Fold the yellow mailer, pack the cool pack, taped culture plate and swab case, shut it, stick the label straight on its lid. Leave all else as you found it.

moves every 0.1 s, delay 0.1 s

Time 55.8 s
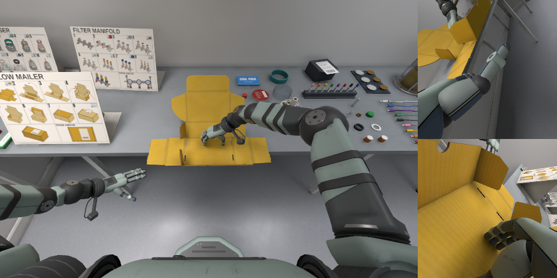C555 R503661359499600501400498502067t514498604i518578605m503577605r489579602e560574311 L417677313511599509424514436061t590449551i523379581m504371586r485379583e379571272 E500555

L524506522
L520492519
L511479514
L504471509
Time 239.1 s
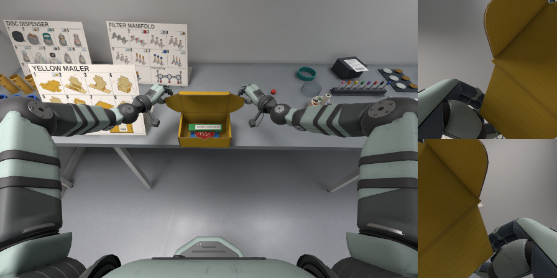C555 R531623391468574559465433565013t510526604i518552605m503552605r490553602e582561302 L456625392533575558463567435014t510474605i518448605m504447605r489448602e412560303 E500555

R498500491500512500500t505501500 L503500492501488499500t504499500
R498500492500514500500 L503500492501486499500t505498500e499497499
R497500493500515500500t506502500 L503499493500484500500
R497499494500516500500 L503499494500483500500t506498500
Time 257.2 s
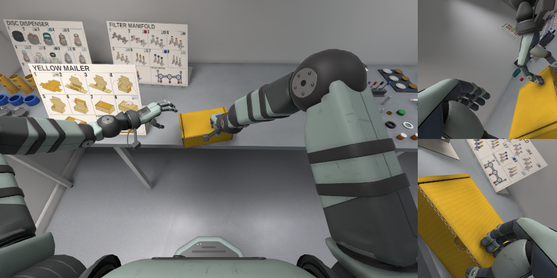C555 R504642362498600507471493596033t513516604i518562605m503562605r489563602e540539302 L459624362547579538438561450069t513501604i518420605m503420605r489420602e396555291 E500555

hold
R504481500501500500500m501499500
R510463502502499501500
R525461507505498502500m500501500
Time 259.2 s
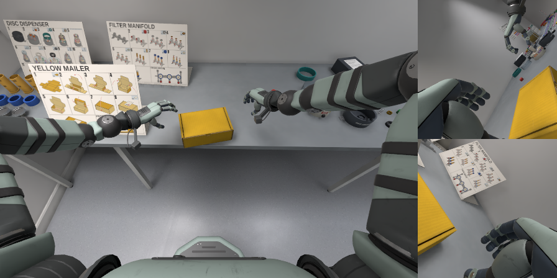C555 R537620373488596527462471588046t513510605i518570607m504567606r490556599e569529294 L459624362547580538438561450069t513501604i518420605m503420605r489420602e396555291 E500555

Rr501491468
Rr500500484
Rr500499494
Rr500499496
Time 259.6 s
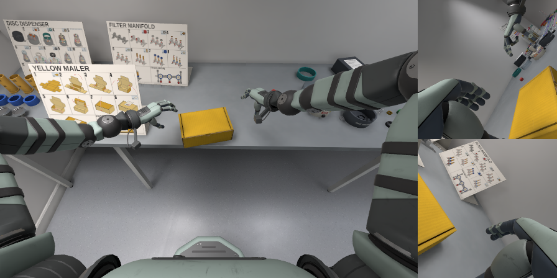C555 R537620373488596527462471588081t513490603i520589604m505589605r491535559e569529294 L459624362547580538438561450069t513501604i518420605m503420605r489420602e396555291 E500555

B500499500
B502495501
B503488502
B505480504
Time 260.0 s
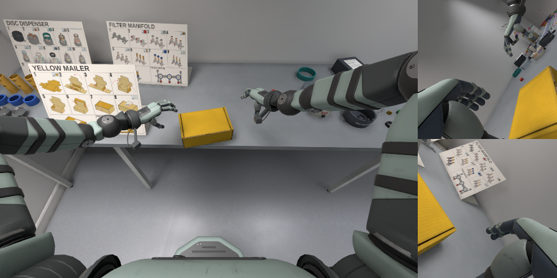C555 R537620373488596527462471588081t513489603i520589604m506589605r491534555e570529295 L459624362547579538438561450069t513501604i518420605m503420605r489420602e396555291 E500555

B507473505
B509468506
B511461507
B512456508
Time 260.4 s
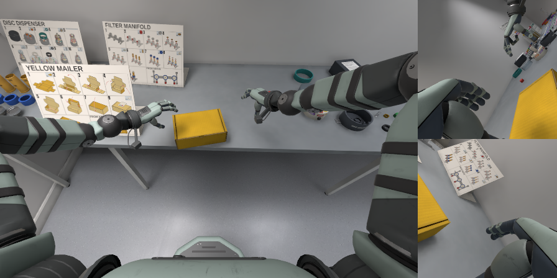C555 R537620373488596527462471588081t513489603i520589604m506589605r491534555e570530295 L459624362547579538438561450069t513501604i518420605m503420605r489420602e396555291 E500555

B514451509
B515446510
B516442511
B517438511
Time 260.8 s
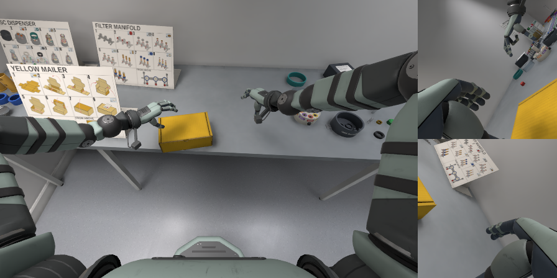C555 R537620373488596527462471588081t513489603i520589604m506589605r491534555e570530295 L459624362547579538438561450069t513501604i518420605m503420605r489420602e397555291 E500555

B518434511
B519431512
B520429513
B521427514
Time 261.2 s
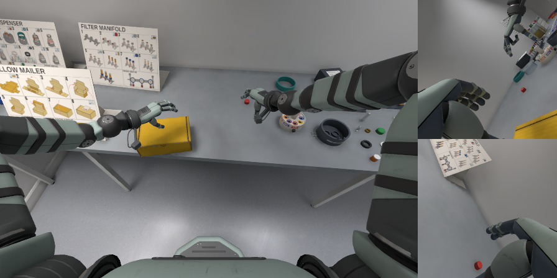C555 R537620373488596527462471588081t513489603i520589604m506589605r491534555e570529295 L459624362547579538438561450069t513501604i518420605m503420605r489420602e396555291 E500555

B521426514
B520427513
B520427513
B520427513
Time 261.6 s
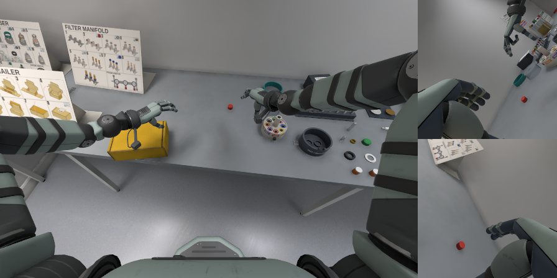C555 R537620373488596526462471588081t513489603i520589604m506589605r491534555e569529294 L459624362547580538438561450069t513501604i518420605m503420605r489420602e395555290 E500555

B520430513
B519432512
B518435512
B517438512
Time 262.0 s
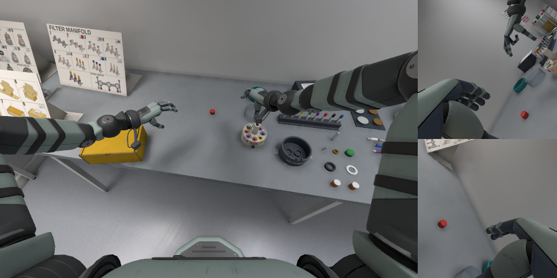C555 R536620373488596527462471588081t513489603i520589604m506589605r491534555e569529294 L459624362547580538438561450069t513501604i518420605m503420605r489420602e395555291 E500555

B517441511
B515446510
B514450509
B512455508
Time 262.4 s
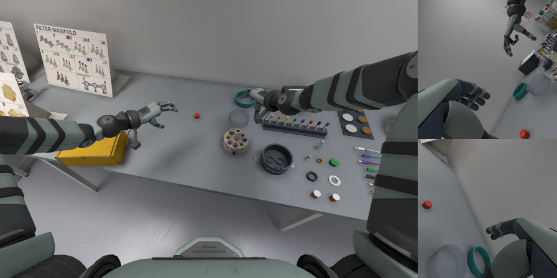C555 R536620373488596527462471588081t513489603i520589604m506589605r491534555e569529294 L459624362547580538438561450069t513501604i518420605m503420605r489420602e395555291 E500555

B511461507
B509467506
B507473505
B505480504
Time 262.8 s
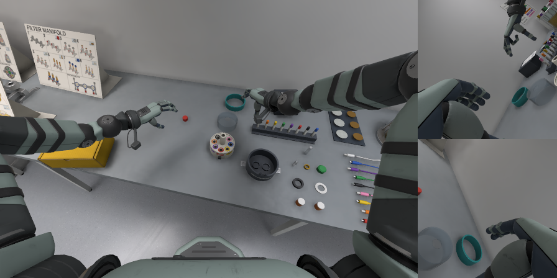C555 R536620373488596526462471588081t513489603i520589604m506589605r491534555e568529294 L459624362547580538438560450069t513501604i518420605m503420605r489420602e395555290 E500555

B503487502
hold
hold
hold
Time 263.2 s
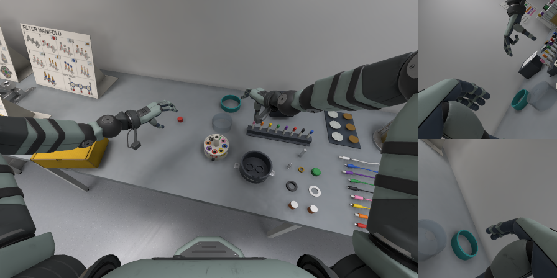C555 R536620373488596526462471588081t513489603i520589604m506589605r491534555e569529294 L459624362547580538438560450069t513501604i518420605m503420605r489420602e395555290 E500555

hold
hold
hold
hold
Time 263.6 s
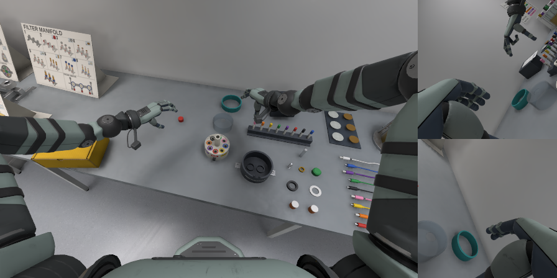C555 R537620373488596527462471588081t513489603i520589604m506589605r491534555e570529294 L459624362547579538438561450069t513501604i518420605m503420605r489420602e396555291 E500555

hold
hold
R519499503500502500500t500502501i500496501m500498500
R539499508500504500500t500506501i500492501m500494500
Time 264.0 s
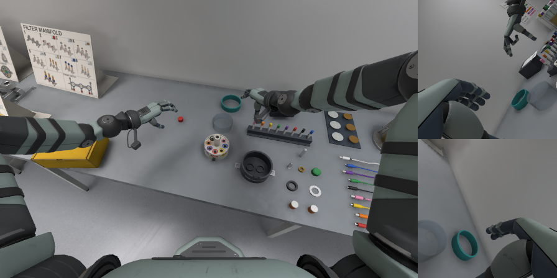C555 R537620373488596526462471588081t513489603i520589604m506589605r491534555e569529294 L459624362547580538438561450069t513501604i518420605m503420605r489420602e396555291 E500555

R550500510501505500500t500509501i500490500m500491500
R550499509501505500500t500511501i500490500m500489500
R549499509500506500500t500509501i500490500m500489500
R548499509500506500500t500506500i500490500m500489500
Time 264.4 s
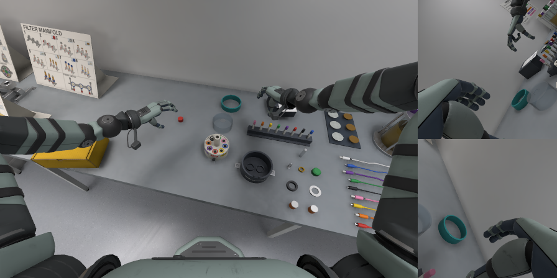C555 R554620377490596528467470590069t513497604i520578605m505580605r491534555e577532293 L459624362547580538438561450069t513501604i518420605m503420605r489420602e395555291 E500555

R548500510501506500500t500503499i500489500m500489500
R548499510501505500500t500503498i500489500m500489500
R548499510501505500500t500506499i500495500m500489500
R548499509501505500500t500509500i500495500m500495500
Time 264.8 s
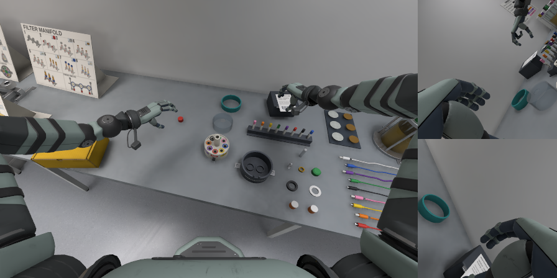C555 R574620382492595529475470592049t513504605i520565605m505567605r491534555e585536292 L459624362547580538438561450069t513501604i518420605m503420605r489420602e396555291 E500555

R547499509501505500500t500510500i500496500m500496500
R545499509500505500500i500499500m500499500
R529499505500504500500t500510499i499494499m500493499
Rt499500500i500499500m500499500
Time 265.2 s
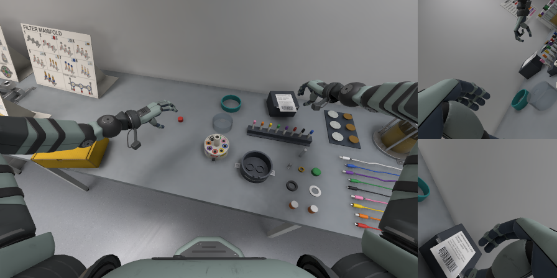C555 R594620386494595530481470593032t513515605i520560605m505560605r491534555e591543291 L459624362547580538438561450069t513501604i518420605m503420605r489420602e395555291 E500555

R499498499t500502500
Rt500501500
hold
hold
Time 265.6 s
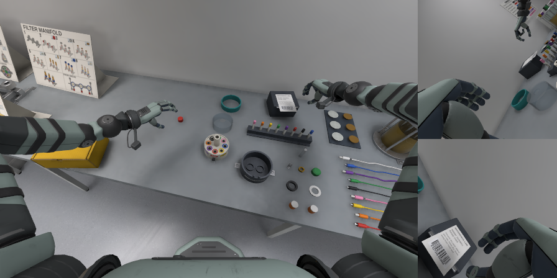C555 R597619387494595530483469594028t513518604i520558605m505559605r491534555e592544291 L459624362547580538438561450069t513501604i518420605m503420605r489420602e395555291 E500555

hold
R498499499
hold
hold
hold
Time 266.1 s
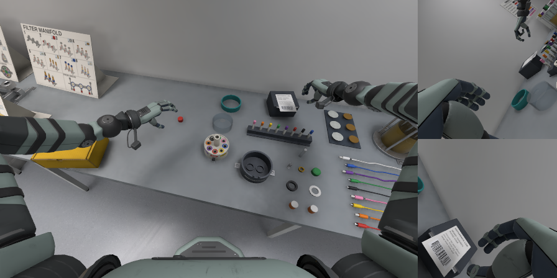C555 R596619387495595530483469594027t513519604i520558605m505559605r491534555e591544291 L459624362547580538438561450069t513501604i518420605m503420605r489420602e395555291 E500555

R493512494507502506500
R486524490514504512500
R484531488517506515500
R485529491517506514500
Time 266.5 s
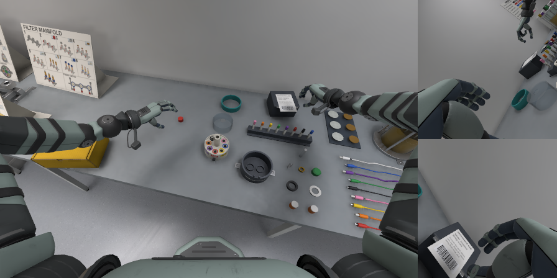C555 R593624385488591539488460591027t513519604i520558605m505559605r491534555e595548291 L459624362547580538438561450069t513501604i518420605m503420605r489420602e396555291 E500555

R489534495515504510500
R493537501513502506500
R497531508510501503500
R499521514507500501500
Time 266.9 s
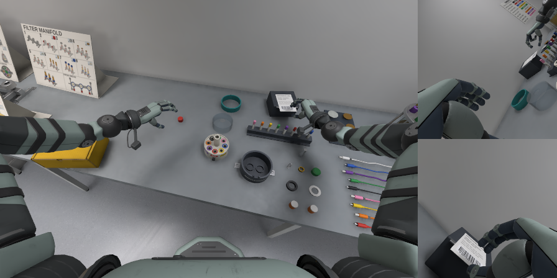C555 R588638385478578558501440580027t513519604i520558605m505559605r491534555e598566292 L459624362547580538438561450069t513501604i518420605m503420605r489420602e395555291 E500555

R500509519
R499503519501500500500
R499499512
hold
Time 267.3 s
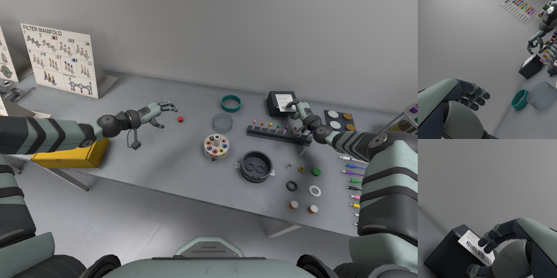C555 R588643392477574563502436576027t513519604i520558605m505559605r491534555e593578295 L459624362547580538438561450069t513501604i518420605m503420605r489420602e395555291 E500555

R500498500
R500499499
hold
Rt500501500i500498500m500498500
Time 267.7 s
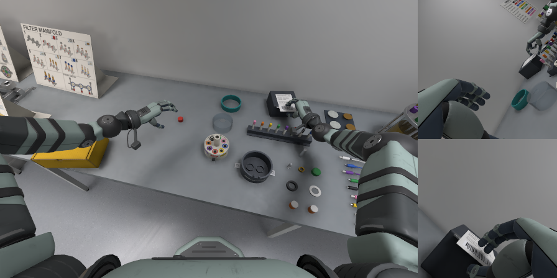C555 R588644393477574563502436577027t513519604i520558605m505559605r491534555e593579296 L459624362547580538438561450069t513501604i518420605m503420605r489420602e395555291 E500555

Rt500505500i500495500m500495500
Ri500495500m500495500
Ri500495500m500495500
Rt500503500i500494500m500495500
Rt500503500i500494500m500495500
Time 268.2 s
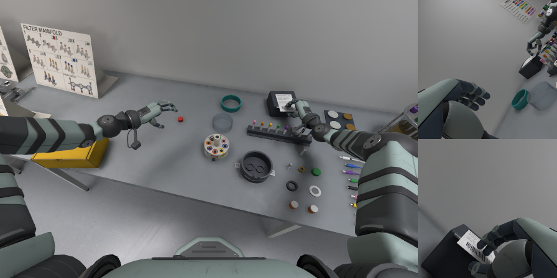C555 R588644393477574563502436577017t513524604i520553605m505554605r491534555e593579296 L459624362547580538438561450069t513501604i518420605m503420605r489420602e395555291 E500555

Rt500503500i500494500m500495500
Rt500504500i500494500m500499500
Rt500505500i500494500
Rt500503500
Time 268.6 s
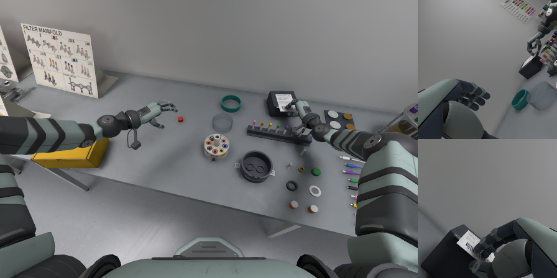C555 R588644393477574563502436576010t513525605i520546606m506550606r491534555e593579296 L459624362547580538438561450069t513501604i518420605m503420605r489420602e395555291 E500555

Rt500504499i499498499m500496499
Rt500508497i499497498m499494498r500501498
Ri499499498r500500497
hold
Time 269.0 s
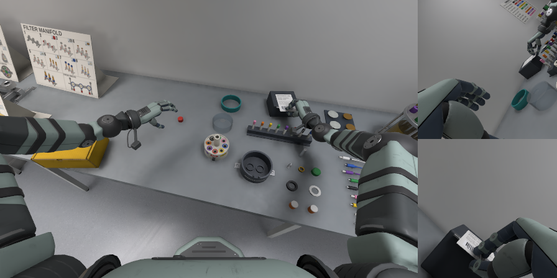C555 R588643393477574563502436576007t513526605i520542605m505550606r491534555e593579296 L459624362547580538438561450069t513501604i518420605m503420605r489420602e395555291 E500555

Rt501507498r500500498
Ri499498499m500495498r500501498
Rt501507498i499497499
R500499499t501508498m500494497r500500498
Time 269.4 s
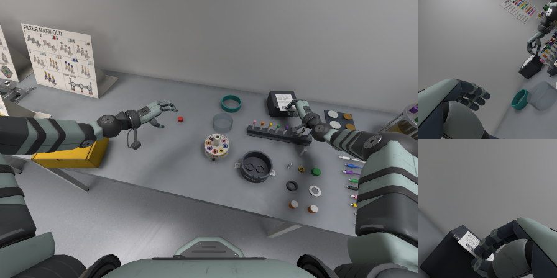C555 R588643393477574563502435576005t513528604i519543604m505549606r491534552e593579296 L459624362547580538438561450069t513501604i518420605m503420605r489420602e396555291 E500555

R500488497t501509497i500497499m500493497r500501498
R500475496t501509497
R500460493t501506498i499495498r500501498
R499450489t500502499r500501498
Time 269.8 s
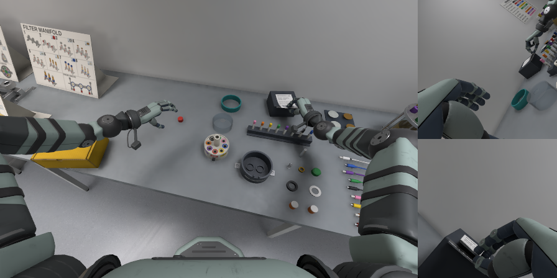C555 R588639393477574563502436576000t513533602i520543605m505545604r491535549e594574295 L459624362547580538438560450069t513501604i518420605m503420605r489420602e395555290 E500555

R499444487t500500501m500499500e514453482
R499448486
R499467491t500502500i499497499
R499487496t500504499
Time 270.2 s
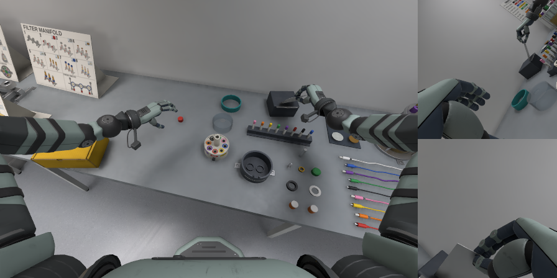C555 R588618389478574563502435576000t513532603i519541604m505544604r491536547e600554289 L459624362547579538438561450069t513501604i518420605m503420605r489420602e395555291 E500555

hold
hold
R500499499t501504499m500498500
hold
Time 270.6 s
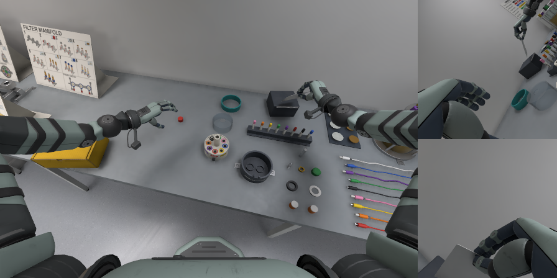C555 R588615388478575563502436577000t512532603i519541604m505544604r491536547e600552287 L459624362547580538438561450069t513501604i518420605m503420605r489420602e395555290 E500555

R500498498i500497499
Ri500496499
R500498499
Rt500505499
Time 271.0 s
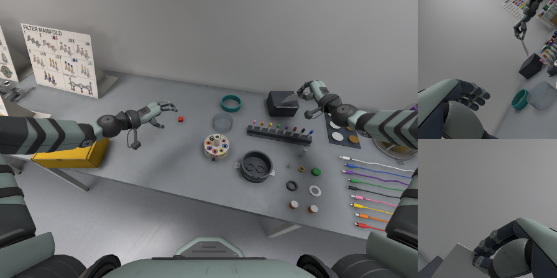C555 R588615388478574563502436577000t513532604i520541604m505544605r491536547e600552287 L459624362547580538438561450069t513501604i518420605m503420605r489420602e395555291 E500555

Ri499497499m500498499
hold
R491493495501499501500 L498499502497500503500t500496500i500504500m500503500r500503500
R474482489502498502500t501506498i499496499m499497499 L494498508492500509500t500492500i500507500m500507500r500507500
